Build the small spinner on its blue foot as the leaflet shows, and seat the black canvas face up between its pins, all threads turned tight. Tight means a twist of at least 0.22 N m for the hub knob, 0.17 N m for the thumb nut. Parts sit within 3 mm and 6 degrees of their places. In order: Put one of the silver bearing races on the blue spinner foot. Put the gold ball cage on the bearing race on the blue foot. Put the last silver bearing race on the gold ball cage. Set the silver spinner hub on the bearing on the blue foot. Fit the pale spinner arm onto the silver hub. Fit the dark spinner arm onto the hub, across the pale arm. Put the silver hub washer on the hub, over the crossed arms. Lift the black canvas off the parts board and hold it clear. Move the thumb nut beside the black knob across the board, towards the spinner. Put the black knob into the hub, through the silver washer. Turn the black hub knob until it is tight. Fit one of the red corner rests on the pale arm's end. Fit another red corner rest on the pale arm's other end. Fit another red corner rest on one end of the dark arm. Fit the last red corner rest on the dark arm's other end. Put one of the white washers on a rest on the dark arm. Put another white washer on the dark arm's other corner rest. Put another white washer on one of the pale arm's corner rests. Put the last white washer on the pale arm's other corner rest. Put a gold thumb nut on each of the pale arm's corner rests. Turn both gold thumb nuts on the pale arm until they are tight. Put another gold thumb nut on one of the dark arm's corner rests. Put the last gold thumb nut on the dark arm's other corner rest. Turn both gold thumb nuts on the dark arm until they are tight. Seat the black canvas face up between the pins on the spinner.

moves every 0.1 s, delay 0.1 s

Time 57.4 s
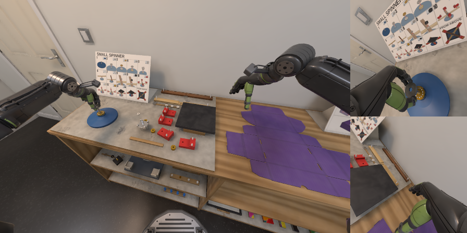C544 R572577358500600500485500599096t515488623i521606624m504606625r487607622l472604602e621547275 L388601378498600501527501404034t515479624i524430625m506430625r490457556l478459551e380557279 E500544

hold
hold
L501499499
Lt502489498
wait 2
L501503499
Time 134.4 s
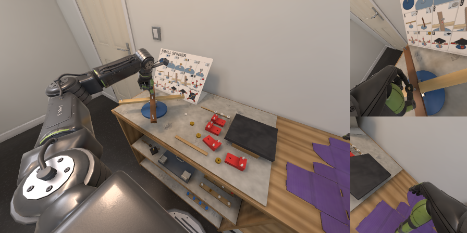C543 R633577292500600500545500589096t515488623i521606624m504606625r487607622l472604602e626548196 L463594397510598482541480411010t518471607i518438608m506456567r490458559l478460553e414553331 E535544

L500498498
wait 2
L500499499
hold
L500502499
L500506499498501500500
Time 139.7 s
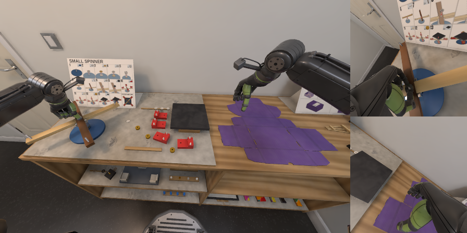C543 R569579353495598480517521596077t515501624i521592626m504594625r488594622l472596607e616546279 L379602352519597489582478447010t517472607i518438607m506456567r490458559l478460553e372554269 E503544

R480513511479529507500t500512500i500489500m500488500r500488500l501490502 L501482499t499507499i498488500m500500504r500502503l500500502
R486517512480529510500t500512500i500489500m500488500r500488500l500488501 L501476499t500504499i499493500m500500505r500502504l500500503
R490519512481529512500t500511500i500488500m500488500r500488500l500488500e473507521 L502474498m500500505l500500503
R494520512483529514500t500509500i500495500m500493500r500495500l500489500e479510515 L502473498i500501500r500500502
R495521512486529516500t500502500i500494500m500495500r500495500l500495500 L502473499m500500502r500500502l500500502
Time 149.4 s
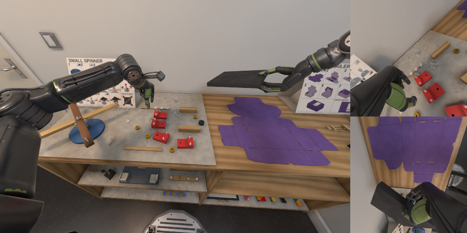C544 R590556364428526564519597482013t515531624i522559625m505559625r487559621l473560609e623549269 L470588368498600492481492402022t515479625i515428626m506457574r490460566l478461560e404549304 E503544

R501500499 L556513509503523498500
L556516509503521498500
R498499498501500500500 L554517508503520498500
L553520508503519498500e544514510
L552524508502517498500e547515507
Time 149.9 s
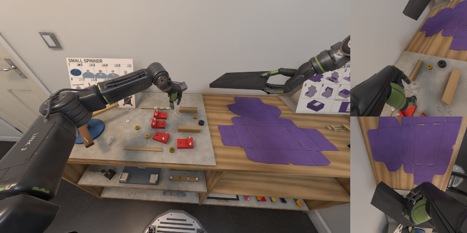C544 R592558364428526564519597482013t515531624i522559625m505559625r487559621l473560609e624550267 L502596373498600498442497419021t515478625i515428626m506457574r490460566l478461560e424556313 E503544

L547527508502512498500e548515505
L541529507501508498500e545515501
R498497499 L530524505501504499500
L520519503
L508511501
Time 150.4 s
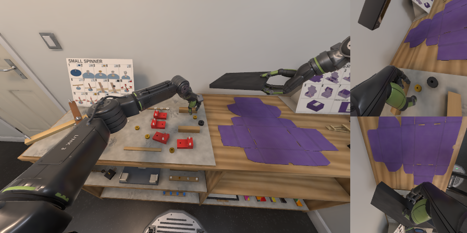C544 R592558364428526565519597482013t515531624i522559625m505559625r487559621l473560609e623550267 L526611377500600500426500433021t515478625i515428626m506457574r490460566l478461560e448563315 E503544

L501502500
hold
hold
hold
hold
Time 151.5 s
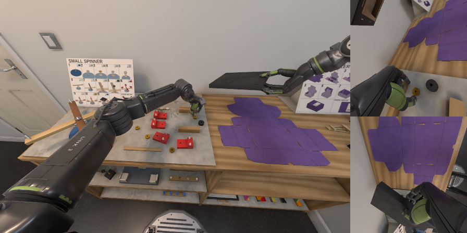C544 R591558364428526564519597483013t515531624i522559625m505559625r487559621l473560609e623550267 L529614378500600500426500433021t515478625i515428626m506457574r490460566l478461560e451565314 E503544

L498514498
L498516499
L498512499
L499508498
L499505498
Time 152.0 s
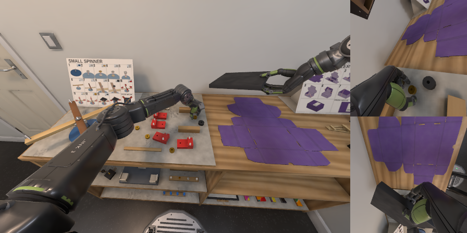C544 R591558364428526564519597482013t515531624i522559625m505559625r487559621l473560609e623550267 L528621378500600500426500433021t515478625i515428626m506457574r490460566l478461560e451568314 E503544

Rt505536483i498478490m500490495r501497499 L499502499
hold
hold
hold
Lt500495500i500505500
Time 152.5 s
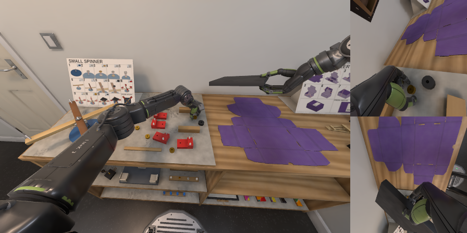C543 R591558364428526564519597483012t515531624i516559625m504558624r488556620l473560609e623550268 L528621378500600501426500433021t515478625i515428625m506457574r490460566l478461560e452569314 E503544

hold
Lt500494500i500505500
Lt500494500i500506500
Lt500494500i500507500
Rt503536483m500492497r500499500 Lt500493499i500507499
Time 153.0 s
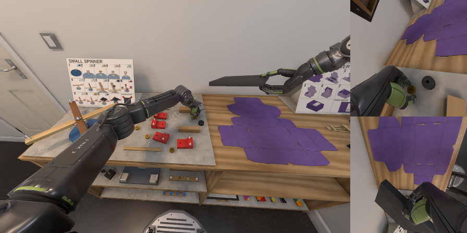C543 R591558364428526564519597483012t515531624i516559625m504558624r488556620l473560609e623550268 L528621378500600501426500433015t515474625i515432626m506457574r490460566l478461560e452569314 E503544

Lt500493499i501508499
Lt500494499i501508499
Lt500496499i501506499r500500499
Ri504476489r500498499 Lt501491497i502512496m500500497r500500498l501499498
Lt501486495i502517494r500500497
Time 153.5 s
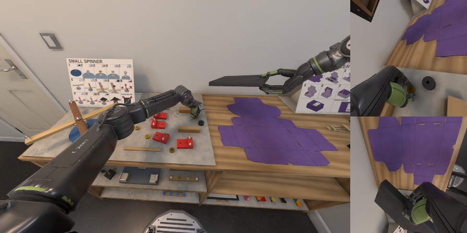C544 R591558364428526564519597483012t515531624i516560625m503558624r488556620l473560609e623550268 L529621379501600501426501433009t515469625i515435626m506457574r490460566l478461559e452569314 E503544

Lm500500497r500500497l501500497
L498500498m500500497r500500497l501500497
L498497498m500500497r500500497
Rt502536483 L498492498t502486496m500500497r500500497l500500498
L498483499m500500497r500500497l500500498
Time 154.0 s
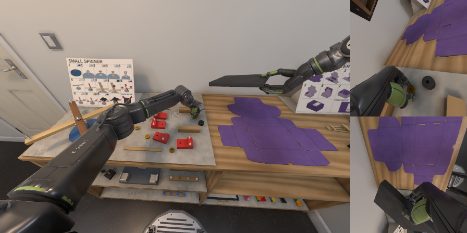C544 R591558364428526564519597483013t515531624i517560625m504558624r488556620l473560609e623550267 L528621378500600500426500433008t515469624i515436625m506456569r490460561l479461555e451569314 E503544

L499476499
L499478498m500500497r500499497l500499498
L499483498
L499490498m500500497l500499498
L499496499
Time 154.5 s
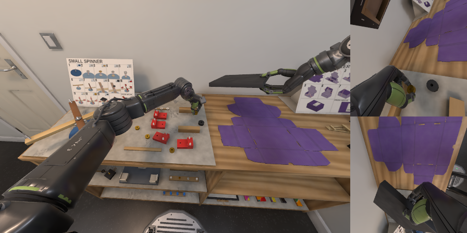C544 R591558364428526564519597483013t514531624i517559625m504558625r488556620l473560609e623550267 L528611378500600501426500433008t515469624i515437625m507456565r490460557l479460552e450565314 E503544

Lm500499498r499499499l500499499
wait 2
Lr500498499
L492492498
L481480496
Rt502535484i502476489r500497499 L464472495e465488502
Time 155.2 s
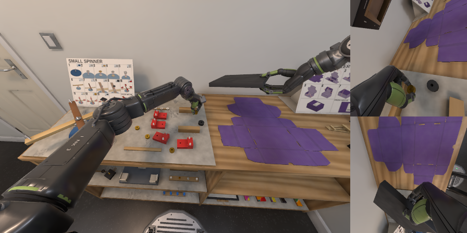C544 R591558364428526564519597483013t514531624i517559625m504558625r488556620l473560609e623550267 L527610378500600500426500433009t515469624i515437625m507455563r490457556l478458551e449564314 E503544

L448474493e451488499
Ri501477490m501492497 L439481492e444494493
Ri498481492 L435487492500500499500e444498489
L435494492e446501484
L435500492e449503480
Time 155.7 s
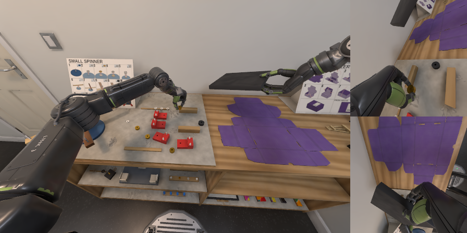C544 R591558364428526564519597483013t514531624i521559625m504559625r487558621l473560609e624550267 L501599375501600502426502433009t515469624i515437625m507455563r490457556l478458551e422560312 E503544

L435507491
L436512491500500500500
Rr501494498 L440518492
L446526493
L460529495
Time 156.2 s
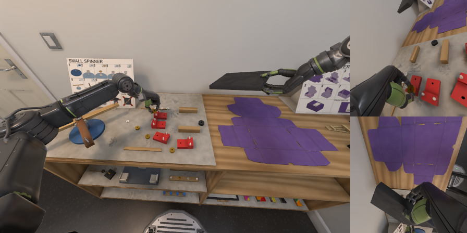C544 R592558364428526564519597483013t514531624i522559625m504559625r488558621l473560609e624550267 L467604371501600502426502433009t515469624i515437625m507455563r490457556l478458551e397564299 E503544

L475528497
L488520498
hold
hold
L500498499
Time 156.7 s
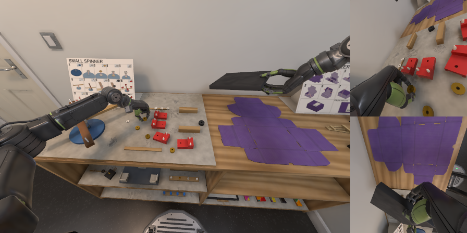C544 R592558364428526564519597482013t514531624i522558625m504559625r488558621l473560609e624550267 L454616369501600502426502433009t515469624i515437625m507455563r490457556l478458551e391569292 E503544

Rr500493497
hold
hold
L500499500
hold
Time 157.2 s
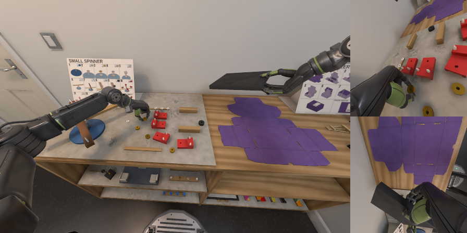C544 R592558364428526564519597483013t514531624i522559625m504559625r487558621l473560609e624550268 L454616369501600502426502433009t515469624i515437625m507455563r490457556l478458551e391569293 E503544

L500499499
hold
hold
L499505499e500499500
L499510499
L499509499
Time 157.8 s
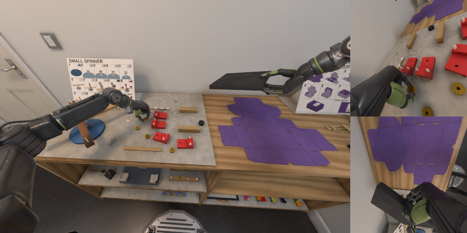C544 R592558364428526564519597483013t514531624i522559625m504559625r487558621l473560609e624550268 L454618370501600502426502433009t515469624i515437625m507455563r490457556l478458551e391569293 E503544

L499507499
L499504499
hold
L500500499
Rt503536483m500492496r501492496
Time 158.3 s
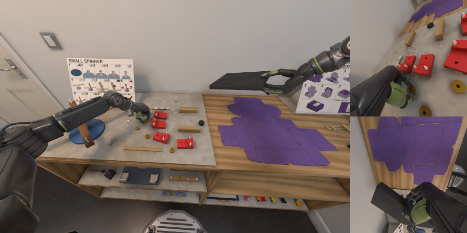C544 R592558364428526564519597483013t514531624i522559625m504559625r487558621l473560609e624550268 L454621370501600502426502433009t515469624i515437625m507455563r490457556l478458551e391570293 E503544

hold
hold
Rt503536484m500493497r501494497 Lt500493498i501507498
Lt500499500i500501500
Lt500502500i500498500
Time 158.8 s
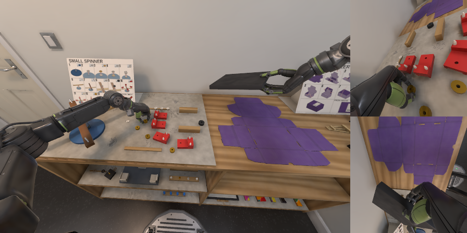C544 R592558364428526564519597483013t515530624i522559625m503558625r487557620l473560609e624550268 L454621370501600502426502433009t515470624i515436625m507455563r490457556l478458551e391570293 E503544

L499499499t500504500i500496500
Lt500511500i500490500m500500502r500501502l500501501
Lt500514500i500487500m500501505r500503503l501503503
Lt500514500i500492500m500500506r500502506l501502505
Lt500510500m500500506r500501504
Lt500502500i500501500m500500506
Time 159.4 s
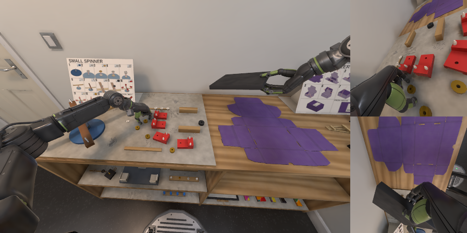C544 R592558364428526564519597483013t515530624i522559625m503558625r487557620l473560609e624550268 L454621370501600502426502433029t515483624i515423626m507456567r490460559l479461554e391570293 E503544

Lt500497500r500500502l500500502
L499498499m500501503r500500502
L500496499t500496500r500500502l500500502
L500491499r500500502
L500484499t500499500r500500502l500500502
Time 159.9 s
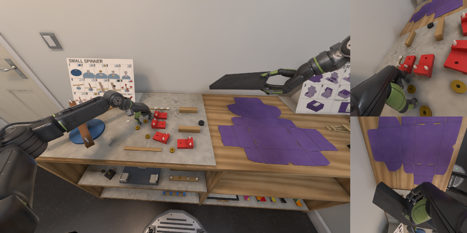C544 R592558364428526564519597483013t515530624i522559625m503558625r487557620l473560609e624550268 L454621370501600502426502433029t515484624i515424626m507457574r490460563l478461558e391570293 E503544

L505474499r500500502
L515462498
L529460497
L544465497l501500500e521483520
L554474497
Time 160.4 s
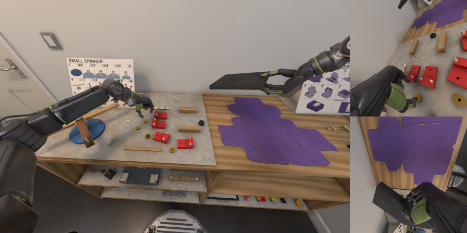C544 R592558364428526564519597483013t515530624i522559625m503558625r487557620l473560609e624550268 L461606369501600502426502433027t515483624i515424626m507457574r490460566l478461560e394564296 E503544

L559481497
L560488497
L561492496500500500500
L560496496
L561501496500500500500e548495516
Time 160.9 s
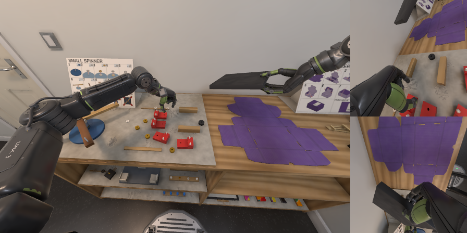C544 R592558364428526564519597482013t515530624i522559625m503558625r487557620l473560609e624550268 L493596368500600501426501433027t515483624i515424626m507457574r490460566l479461560e413559309 E503544

L561506496
L560510496
L556517496
L549523496
L536527497
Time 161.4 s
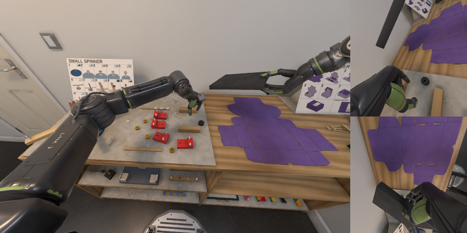C544 R592558364428526565519597482013t515530624i522559625m503558625r487557620l473560609e623550267 L526602367500600500426500433027t515483624i515424626m507457574r490460566l479461560e440560315 E503544

Rt501536484i498480491m501494498r501494497 L520527498
L507519499e511509498
L500508499e505502500
Ri503478490
hold
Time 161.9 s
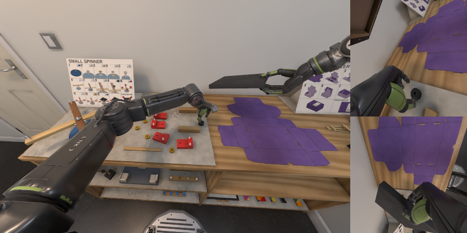C544 R591558364428526564519597483013t513531624i516559625m504558625r488556619l473560609e623550267 L537613366500600501426501433027t515483624i515424626m507457574r490460566l479461560e451565314 E503544

hold
hold
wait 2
L498498498
Ri504477490m500493497r501497499
hold
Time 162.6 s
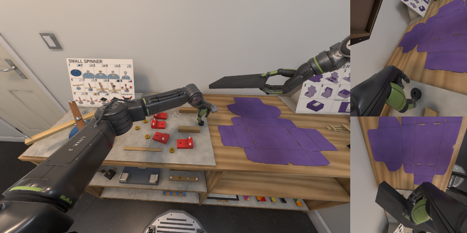C544 R591558364428526564519597483013t513531624i516559625m504558625r488555619l473560609e623550267 L537613366500600501426501433027t515483624i515424626m507457574r490460566l479461560e451565314 E503544

L499499499499500500500
L499500499
L497507499
L494514499
L494516499
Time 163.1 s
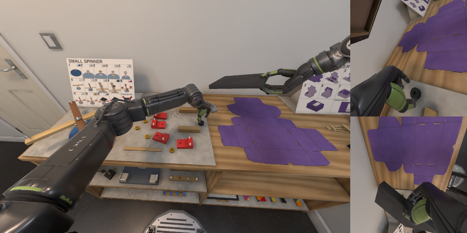C544 R591558364428526564519597483013t513531624i517559625m503558625r488556619l473560609e623550267 L537614366500600500426500433027t515483624i515424626m507457574r490460566l479461560e451566314 E503544

L497513499
L498509499
L499506499
hold
hold
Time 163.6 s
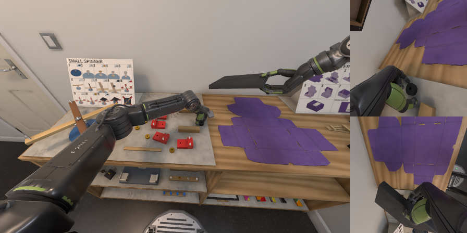C544 R591558364428526564519597483013t513531624i517559625m503558625r488556619l473560609e623550267 L536621366500600500426500433027t515483624i515424626m507457574r490460566l479461560e450569314 E503544

hold
Lt500495500i500505500
hold
Li500506500
Lt499496500i500506500
Li500507500
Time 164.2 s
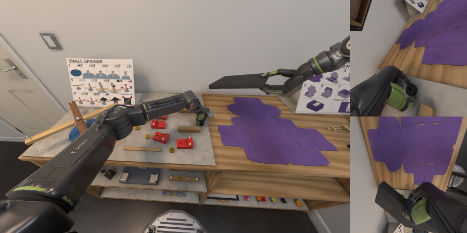C544 R591558364428526564519597483013t513531624i517559625m503558625r488556619l473560609e623550268 L536621367501600500426501433021t515478624i515427626m507457574r490460566l479461560e450570314 E503544

Lt500496500i501507499
Lt501496500i501508499
Lt500499500i500503499
Lt500496499i501507499
Lt501490498i502513497m500500497r500500497l500500498
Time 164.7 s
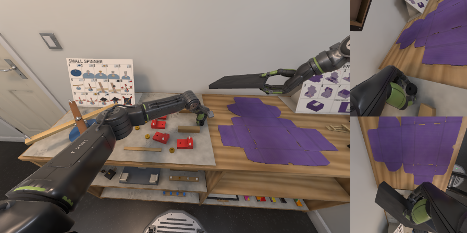C544 R591558364428526564519597483013t513531624i517559625m503558625r488556619l473560609e623550268 L536621367501600500426501433017t515475625i515431626m507457574r490460566l479461560e450570314 E503544

Lt501486497i502517496
Lm500500497r500500497l501500497
L498498498t501486496i502516496m500500497r500500497l501499497
L498494498m500500497r500500497
L499487499m500500497r500500497l500500498
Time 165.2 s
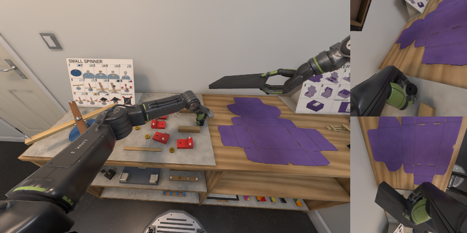C544 R591558364428526564519597483013t513531624i517559625m503558625r488556619l473560609e623550268 L535621366500600500426500433015t515474624i515433625m507457570r490460562l479460556e450570314 E503544

L500478499m500500497r500500497l500500498
L499476499
Rr499497499 L499481499m500500497r500499497l500499498
L499488499
L499494499
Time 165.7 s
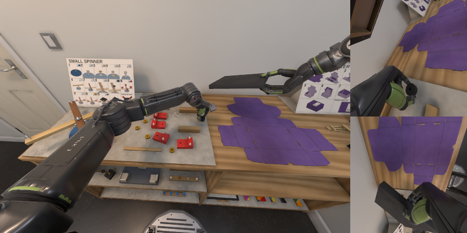C544 R591558364428526564519597483013t513531624i517559625m503558625r488556619l473560609e623550267 L536612366500600500426500433015t515474624i515433626m507457565r490459558l479460553e450565314 E503544

Lm500499498r499499499l500499499
hold
hold
L486488495500496500500m500499499r500498499e488492502
L473477492500491500500e472485502
L461470489500487500500e464483501
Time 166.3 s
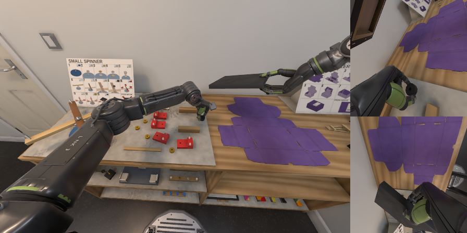C544 R591558364428526564519597482013t513531624i517559625m503558625r487556619l473560609e623550267 L533610366500600500428500431015t515474624i515433626m507455563r490458556l478459551e447563315 E503544

R495498499 L454468486500484500500e459482498
R482498501500496500500 L450468486500481500500e458482495
R467500504500492500500 L449470486500479500500e462483493
R453503508500488500500 L448472486499477500500e465483491
R446507510501484500500 L447475485499477500500
